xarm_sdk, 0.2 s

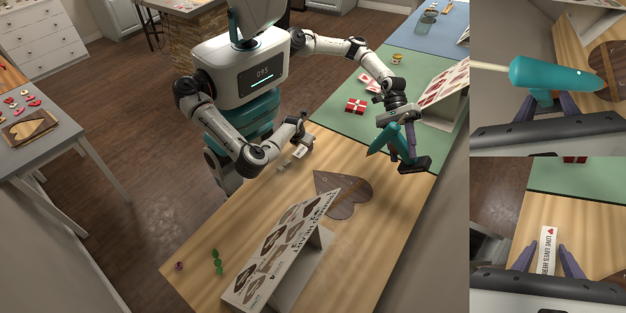R 232 183 26, -9 49 -87, 98 18 0, 57. L 598 220 227, 66 -57 -48, -66 -15 -73, 48. Base. Camera 731 -514 912, -56 35 -75, 61 79 -9
right.set_servo_cartesian([232.2, 183.0, 26.4, 180.0, -30.0, 100.4])
right.set_gripper_position(381)
left.set_servo_cartesian([598.3, 220.0, 227.3, -123.2, -28.7, -113.4])
left.set_gripper_position(319)
base.move(0.0, 0.0, 0.0)

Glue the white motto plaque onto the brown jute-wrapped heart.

right.set_servo_cartesian([232.2, 182.9, 27.4, 179.9, -30.0, 100.4])
right.set_gripper_position(198)
left.set_servo_cartesian([598.0, 219.9, 228.2, -123.1, -28.7, -113.4])
left.set_gripper_position(311)
base.move(-0.1, 0.0, 0.0)
